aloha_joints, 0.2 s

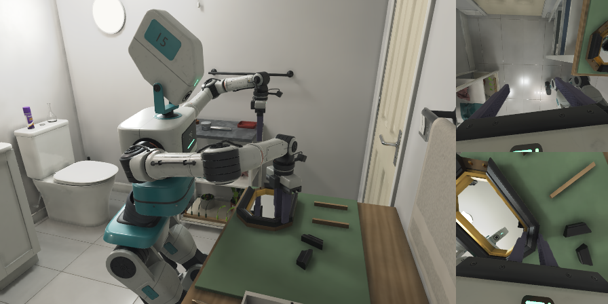R joints 106 30 -105 94 -77 82 27, 481 -125 53, 1 0 -100, 57 -82 1, 29. L joints 141 69 -121 105 -69 103 -147, 390 381 182, 0 0 -100, 0 -100 0, 124. Torso joints 272. Base. Camera 422 -1058 642, -12 93 -36, 99 12 -1
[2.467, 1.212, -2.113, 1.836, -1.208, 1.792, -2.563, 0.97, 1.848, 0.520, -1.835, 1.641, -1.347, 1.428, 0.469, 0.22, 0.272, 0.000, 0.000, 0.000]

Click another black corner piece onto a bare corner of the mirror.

[2.467, 1.213, -2.113, 1.837, -1.208, 1.791, -2.563, 0.97, 1.846, 0.520, -1.835, 1.636, -1.342, 1.431, 0.463, 0.34, 0.272, 0.000, 0.000, 0.000]
